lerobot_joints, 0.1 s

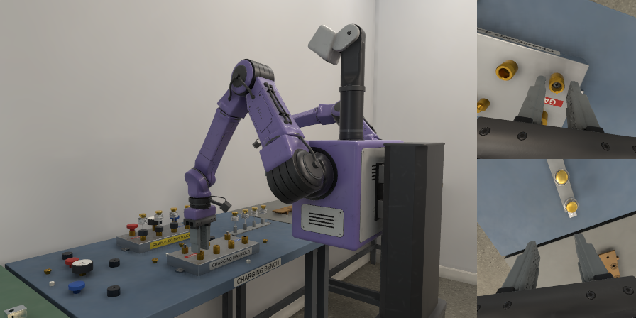R joints 142 34 20 72 113 93 -102, 577 -385 238, 0 0 -100, 98 -18 0, 50. L joints 150 -11 5 119 23 -36 13, 435 189 71, 0 0 -100, -10 99 0, 31. Torso joints 753. Base. Camera -340 908 405, 65 -75 -6, -76 -65 0
{"right_j1.pos": 141.6, "right_j2.pos": 33.6, "right_j3.pos": 19.7, "right_j4.pos": 71.7, "right_j5.pos": 113.2, "right_j6.pos": 93.0, "right_j7.pos": -102.0, "right_grip.pos": 53, "left_j1.pos": 150.3, "left_j2.pos": -11.0, "left_j3.pos": 4.9, "left_j4.pos": 118.6, "left_j5.pos": 22.9, "left_j6.pos": -36.3, "left_j7.pos": 13.2, "left_grip.pos": 33, "t1.pos": 753.0, "forward.pos": 0.0, "left.pos": 0.0, "turn_left.pos": 0.0}

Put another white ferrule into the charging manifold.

{"right_j1.pos": 141.7, "right_j2.pos": 33.6, "right_j3.pos": 19.6, "right_j4.pos": 71.7, "right_j5.pos": 113.2, "right_j6.pos": 93.0, "right_j7.pos": -102.0, "right_grip.pos": 53, "left_j1.pos": 152.0, "left_j2.pos": -10.9, "left_j3.pos": 4.8, "left_j4.pos": 118.6, "left_j5.pos": 23.2, "left_j6.pos": -38.3, "left_j7.pos": 13.9, "left_grip.pos": 33, "t1.pos": 753.0, "forward.pos": 0.0, "left.pos": 0.0, "turn_left.pos": 0.0}
